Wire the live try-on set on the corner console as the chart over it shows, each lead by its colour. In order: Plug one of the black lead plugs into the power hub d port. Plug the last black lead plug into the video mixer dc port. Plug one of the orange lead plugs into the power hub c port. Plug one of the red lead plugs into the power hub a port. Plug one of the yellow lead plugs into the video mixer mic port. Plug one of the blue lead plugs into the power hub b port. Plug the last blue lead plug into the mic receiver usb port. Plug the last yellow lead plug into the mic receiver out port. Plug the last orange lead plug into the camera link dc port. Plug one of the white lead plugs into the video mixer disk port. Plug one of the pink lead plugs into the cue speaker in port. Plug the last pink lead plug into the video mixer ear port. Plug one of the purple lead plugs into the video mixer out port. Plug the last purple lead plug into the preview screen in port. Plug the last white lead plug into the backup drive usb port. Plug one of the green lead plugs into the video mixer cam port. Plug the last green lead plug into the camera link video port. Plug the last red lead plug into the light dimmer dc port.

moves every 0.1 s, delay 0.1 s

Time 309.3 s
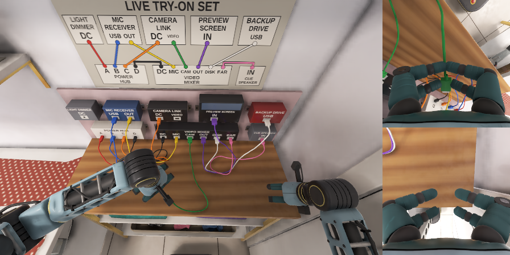C549 R579648302501594534600500497026t519479610i519521609m481521609r481479609e581613208 L473638307497597523423513438000t519505608i519494608m481485608r481515608e406604268 E500549

L531470535508528507500
L523471542504527507500
L515474549497527507500
L509478554490525506500
L504484556486524505500
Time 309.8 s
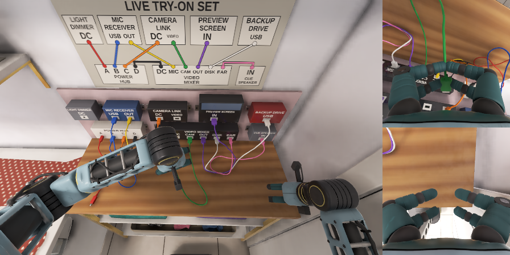C549 R579648302501594535600500497026t519479610i519521609m481521609r481479609e581613208 L486627323499595532404508474000t519505608i519494608m481485608r481515608e417598283 E500549

L501489554484521503500
L500492547483516501500
L499494538484510500500
L499496527489505500500
L499498517
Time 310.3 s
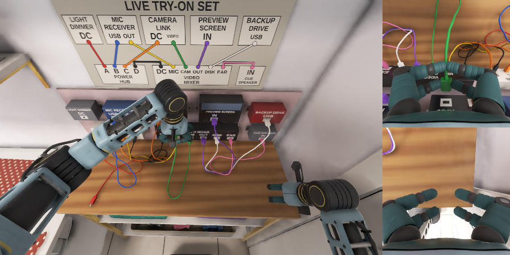C549 R579648301501594535600500497026t519479610i519521609m481521609r481479609e581613207 L487622343499600510400499501000t519505608i519494608m481485608r481515608e428587294 E500549

L498500509
L498500503
hold
hold
hold
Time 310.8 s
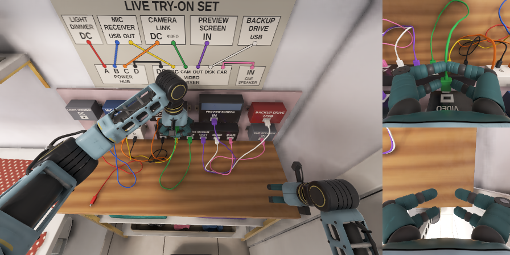C549 R579648301501594535600500497026t519479610i519521609m481521609r481479609e581613207 L487622348500600505400499503000t519505608i519494608m481485608r481515608e431584297 E500549

hold
hold
L499499503
L499499506501500499500
L499499509
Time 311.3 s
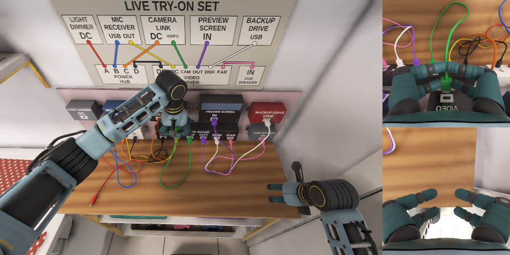C549 R579648301501594535600500497026t519479610i519521609m481521609r481479609e581613207 L487622349500600505400499503000t519505608i519494608m481485608r481515608e431584297 E500549

L499499510501499499500
L499499509
L499499507
L499499505501500500500
L499499505
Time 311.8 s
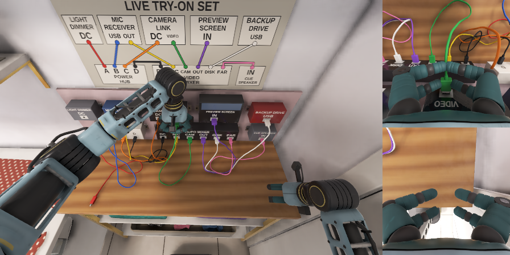C549 R579648301501594535600500497026t519479610i519521609m481521609r481479609e581613207 L487622353500600506400500502000t519505608i519494608m481485608r481515608e432583297 E500549

L499499505
L499499506
hold
hold
hold
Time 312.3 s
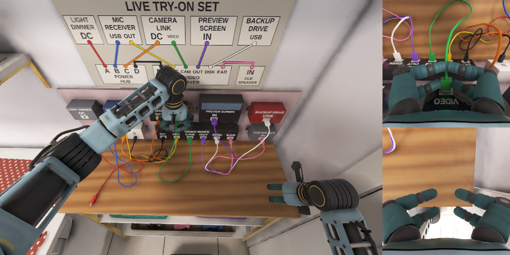C549 R579648302501594535600500497026t519479610i519521609m481521609r481479609e581613208 L487622355500600507400500502000t519505608i519494608m481485608r481515608e434582299 E500549

hold
hold
L500500505
L500501508
L500501510
L500501511
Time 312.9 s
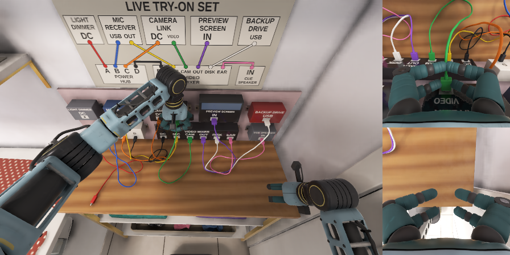C549 R579648302501594535600500497026t519479610i519521609m481521609r481479609e581613209 L487622356500600507400500502000t519505608i519494608m481485608r481515608e434582300 E500549

hold
hold
hold
L500502506
L500501503
L499500500
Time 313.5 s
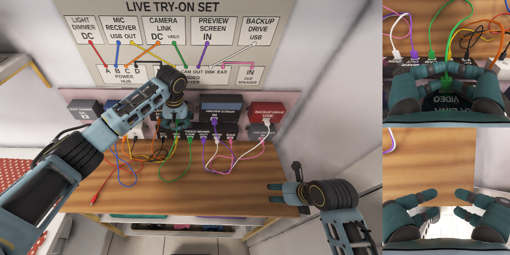C549 R579648302501594535600500497026t519479610i519521609m481521609r481479609e582613209 L487622357500600507400500502000t519505608i519494608m481485608r481515608e435581300 E500549

L500500498
L500500496
hold
hold
hold
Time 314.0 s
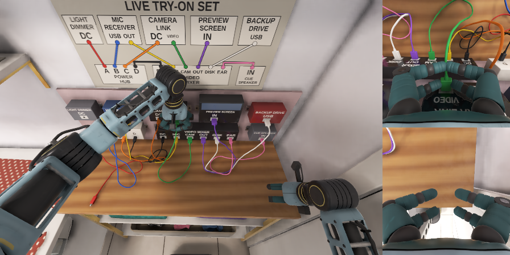C549 R579648301501594534600500497026t519479610i519521609m481521609r481479609e581613208 L487622355500600507400500502000t519505608i519494608m481485608r481515608e434582298 E500549

hold
L500499499t500494495i500511491m500513491r500487491
L500499500t500503498i500501496m500506495r500494495
Lt500513501i500489501m500497500r500503500
L500497500t500514502i500484502m500494501r500506501
L500492498t500515502i500484502m500493501r500507501
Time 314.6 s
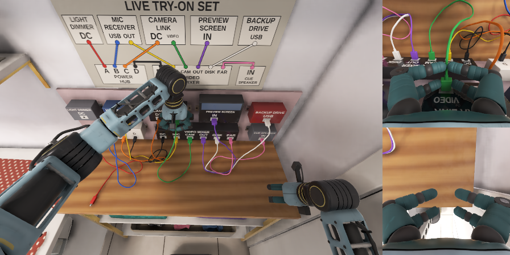C549 R579648301501594535600500497026t519479610i519521609m481521609r481479609e581613207 L487622355500600507400500502006t519512608i519490608m481483608r481517608e434582298 E500549

L499484493501500499500t500508501i500491501r500506501
L499477478504500496500t500503500i500497500m500498500r500502500
L498474462508499493500e464508489
L499481446510492490500t500499500e454514482
L500493436510485488500e456520475
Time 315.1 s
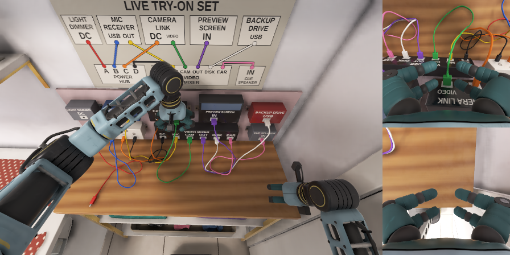C549 R579648301501594534600500497026t519479610i519521609m481521609r481479609e581613207 L487614348505599513400505502028t519522609i519478609m481478609r481522609e429583297 E500549

L501504435506476487500
L500510439503471487500
L498514446500467487500
L494517451499466487500
L487519457496465488500
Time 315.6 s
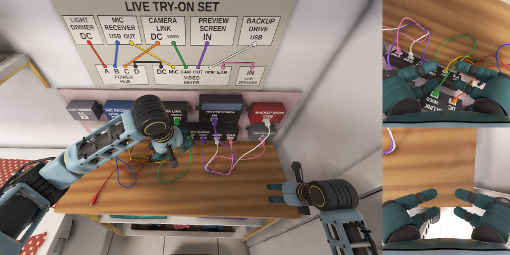C549 R579648301501594534600500497026t519479610i519521609m481521609r481479609e581613208 L487616324516595525408524467027t519522609i519478609m481478609r481522609e414593286 E500549

L481520463494464490500
L475520471492464491500
L471520477491464492500
L468520483490464494500
L465519487489464495500
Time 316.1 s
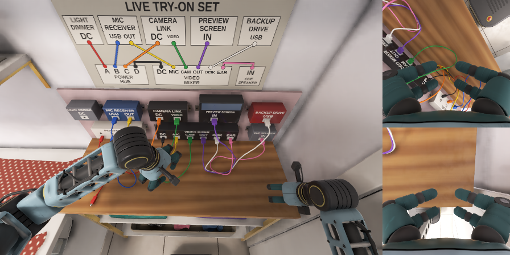C549 R579648302501594535600500497026t519479610i519521609m481521609r481479609e581613208 L478624312516595525441530425027t519522609i519478609m481478609r481522609e406601272 E500549

L463517490489464495500
L462516493490464495500
L461515495491463496500
L460515496490463498500
L459515497490463499500
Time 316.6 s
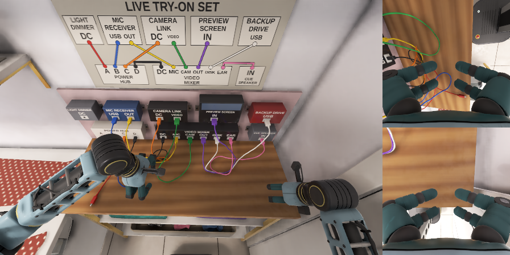C549 R579648302501594535600500497026t519479610i519521609m481521609r481479609e581613208 L463632308512598518489519402027t519522609i519478609m481478609r481522609e397602259 E500549

L458516498489463500500
L457516499491462499500
L456516499493462498500
L455516499494463499500
L453517499493463500500
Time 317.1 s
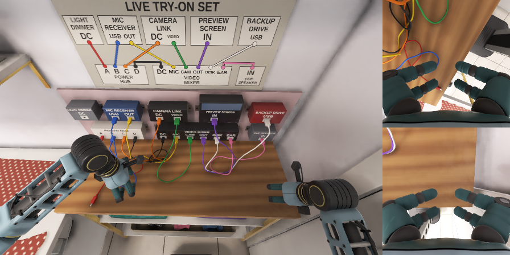C549 R579648302501594535600500497026t519479610i519521609m481521609r481479609e581613208 L445638308508599509542505410027t519522609i519478609m481478609r481522609e392601249 E500549

L452519499493463502500
L450521499492463503500
L449523499493464505500
L448526499493464505500
L450533499495466504500
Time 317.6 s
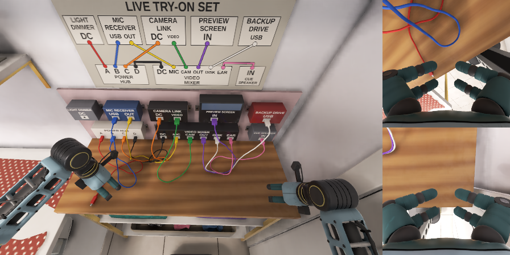C549 R579648302501594535600500497026t519479610i519521609m481521609r481479609e582613208 L425647308502600501582498443027t519522609i519478609m481478609r481522609e389599241 E500549

L454539499498468502500
L466541498500474502500
L479537499501480502500
L491525499501488501500
hold
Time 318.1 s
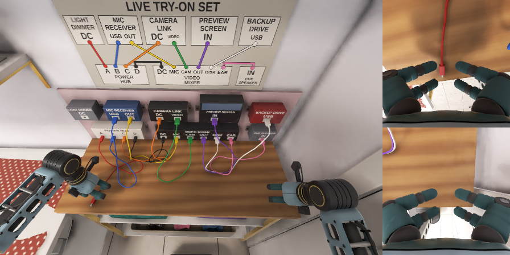C549 R580648302501594535600500497026t519479610i519521609m481521609r481479609e582613208 L409662309501600498598499480027t519522609i519478609m481478609r481522609e391601236 E500549

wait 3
L500500499
hold
hold
L501500499
hold
hold
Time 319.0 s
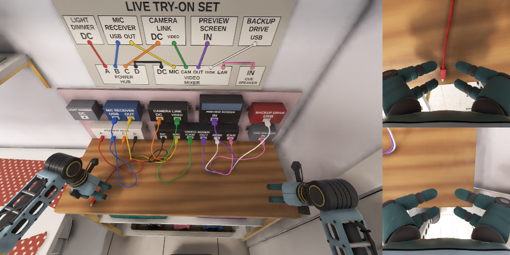C549 R580648302501594535600500497026t519479610i519521609m481521609r481479609e582613208 L409665309500600499599499483027t519522609i519478609m481478609r481522609e392602235 E500549

L498504502500503501500
L496508505499506501500
L496511504
L498512503
L500513500
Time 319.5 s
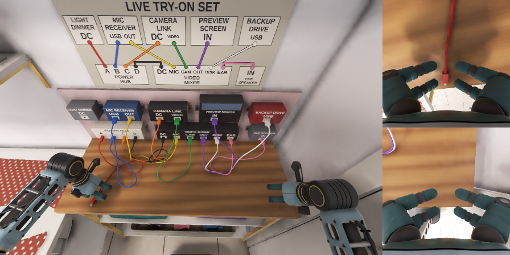C549 R580648302501594535600500497026t519479610i519521609m481521609r481479609e582613208 L408667310499600497598500478027t519522609i519478609m481478609r481522609e392602237 E500549

L501512499
L501508499
hold
hold
hold
L500501499t500495500i500505500m500505500r500495500
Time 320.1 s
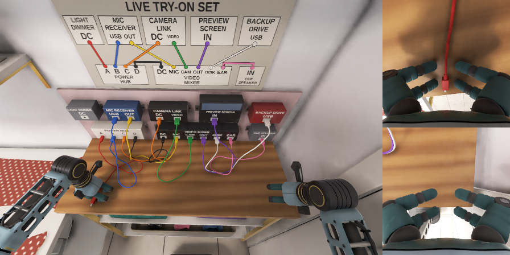C549 R579648302501594535600500497026t519479610i519521609m481521609r481479609e581613208 L408671310499600498598500478026t519521609i519478609m481478609r481522609e393603238 E500549

L500502499
Lt500495500i500505500m500505500r500495500
L500502499t500495500i500505500m500505500r500495500
Lm500505500r500495500
L500501499t500496501i500504501m500505500r500495500
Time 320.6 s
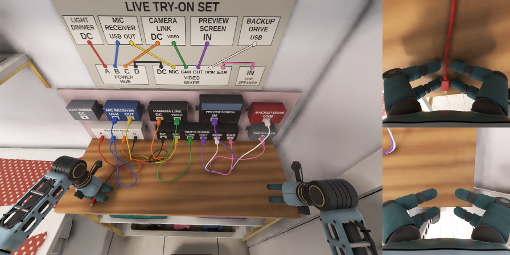C549 R579648302501594535600500497026t519479610i519521609m481521609r481479609e581613208 L408671310499600498598500478013t519514608i519485608m481484609r481516609e393603237 E500549

Lt500496501i500504501m500505500r500495500
L500500499500500500500t500496501i500504501m500499500r500501500
L500500499t500496501i500504501m500499500r500501500
L500499499t500495501i500505501
L500497499t500495500i500505500
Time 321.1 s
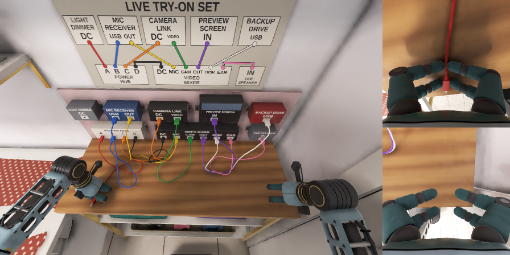C549 R579648302501594535600500497026t519479610i519521609m481521609r481479609e581613208 L408671310500600498598500478001t519508609i519490609m481486609r481514609e393603237 E500549

L500495499t500495500i500505500
L500492499500501500500t500494499i500506499
L501488499500503500500t500497497i500504497m500503498r500497498
L502481500500511500500t500493493i500511491m500510494r500490494
L502474500500520500500t500490490i500516485m500515489r500485489
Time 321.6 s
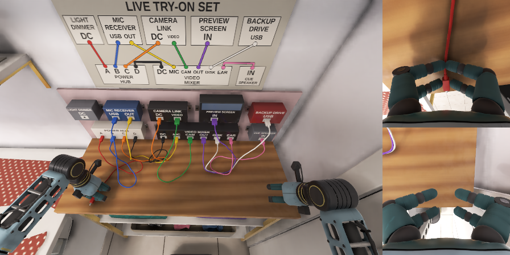C549 R580648302501594535600500497026t519479610i519521609m481521609r481479609e582613208 L408668310499600498597500476000t519506611i519492611m481487609r481513609e392603237 E500549

L500469502499528500500t500489490i500517485m500516489r500485489
L498468504499534500500m500515489e482479510
L497469507499537500500e482478512
L495470509499538500500
L495472509500538500500
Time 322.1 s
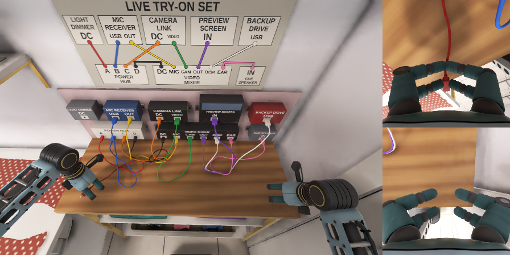C549 R580648302501594535600500497026t519479610i519521609m481521609r481479609e582613208 L408656312498600498578500437000t519505609i519493610m481489608r481511608e386596240 E500549

L494473509500538500500
L494473508500539500500
L494474508499539500500
L494475508499539500500
L494476509500539500500
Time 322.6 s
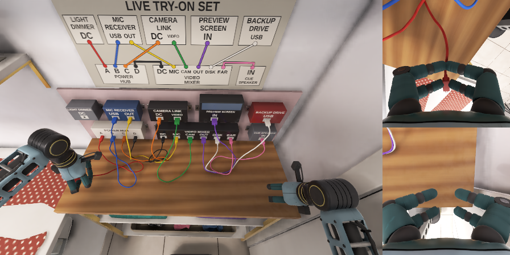C549 R580648302501594535600500497026t519479610i519521609m481521609r481479609e582613208 L405645316497600499533500405000t519505609i519493610m481489608r481511608e381588244 E500549

L494476509500539500500
L493477509500539501500
L493477510500539501500
L493477511500539500500
L493478513500539500500
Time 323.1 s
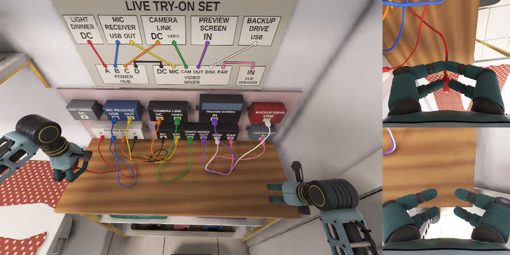C549 R580648302501594535600500497026t519479610i519521609m481521609r481479609e582613208 L402635320496600501477500403000t519505609i519493610m481489608r481511608e379581247 E500549

L492480514500539500500
L492481517500539501500
L492482518500539501500
L493483521501539500500
L493485523501539500500
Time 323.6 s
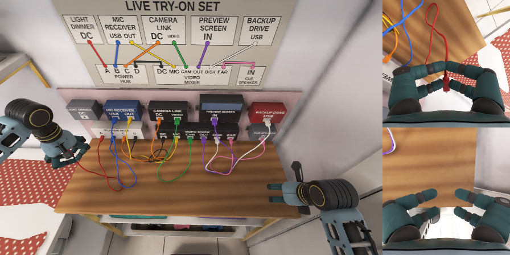C549 R580648302501594535600500497026t519479610i519521609m481521609r481479609e582613208 L399627327497600502429499430000t519505609i519493610m481489608r481511608e379579252 E500549

L493487526501539500500
L493489528501538501500
L494491531501538501500
L495492533501536501500
L496494533501530501500
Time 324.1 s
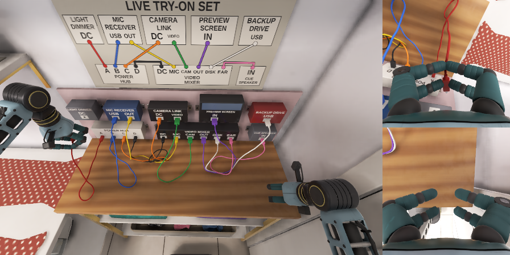C549 R580648301501594535600500497026t519479610i519521609m481521609r481479609e582613208 L396623339499600504402500478000t519505609i519493610m481489608r481511608e383580261 E500549

L498496531501522501500
L499498526
L500499519
hold
L501499504
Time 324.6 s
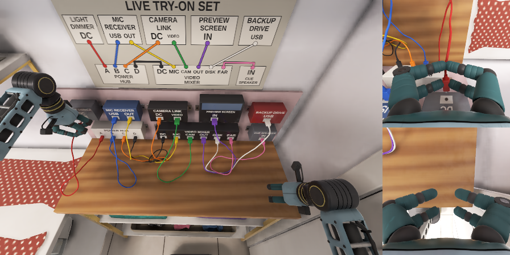C549 R580648301501594535600500497026t519479610i519521609m481521609r481479609e582613207 L395622350500600504400500503000t519505609i519493610m481489608r481511608e389580272 E500549

L501499501500500500500
hold
L501500499500500500500
hold
hold
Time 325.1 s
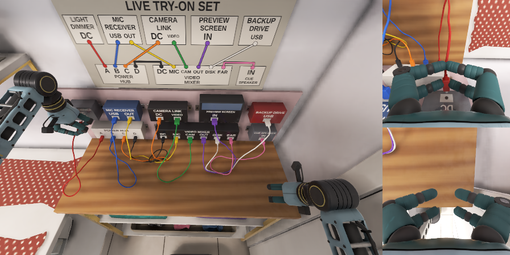C549 R580648301501594535600500497026t519479610i519521609m481521609r481479609e582613208 L395622351500600504400500503000t519505609i519493610m481489608r481511608e390580274 E500549

hold
L500499502502500500500
L500499505503500500500
L500500507503500500500
L500500508503500500500
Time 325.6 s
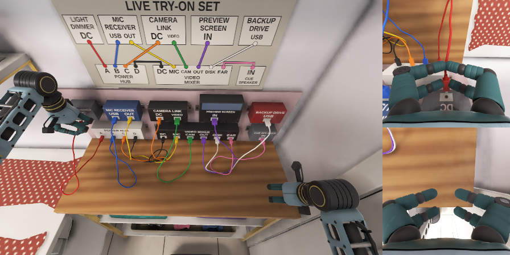C549 R580648301501594535600500497026t519479610i519521609m481521609r481479609e582613208 L395622353500600506400500503000t519505609i519493610m481489608r481511608e390580274 E500549

L500499507503500500500
L501499506
L501499505
L501499506
L501499506
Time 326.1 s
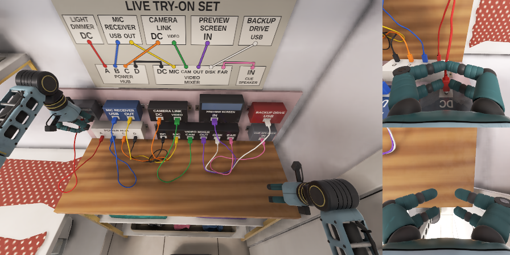C549 R580648301501594535600500497026t519479610i519521609m481521609r481479609e582613208 L395622356500600509400500503000t519505609i519493610m481489608r481511608e391580275 E500549

L501499506
hold
hold
hold
hold
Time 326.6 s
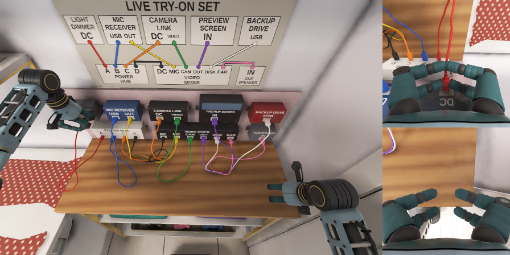C549 R579648302501594535600500497026t519479610i519521609m481521609r481479609e582613208 L395622358500600509400500503000t519505609i519493610m481488608r481511608e392580278 E500549

L500499504
L500500507
L501500509
L501500509
L500500509
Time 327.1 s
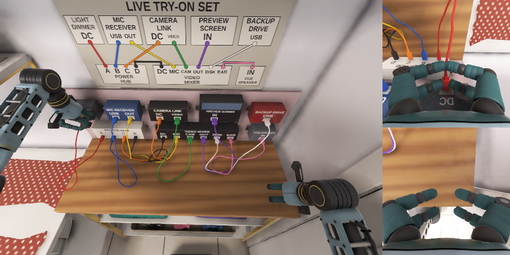C549 R579648302501594535600500497026t519479610i519521609m481521609r481479609e582613209 L395622359500600509400500503000t519505609i519493610m481488608r481511608e393580279 E500549

L500501508
hold
L501500504
L501500501
L501499498
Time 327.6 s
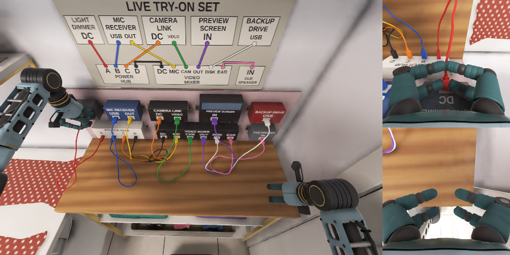C549 R579648302501594535600500497026t519479610i519521609m481521609r481479609e582613209 L395622360500600510400500503000t519505609i519493610m481488608r481511608e394580280 E500549

L501499496
L501499495
L501499495
hold
hold
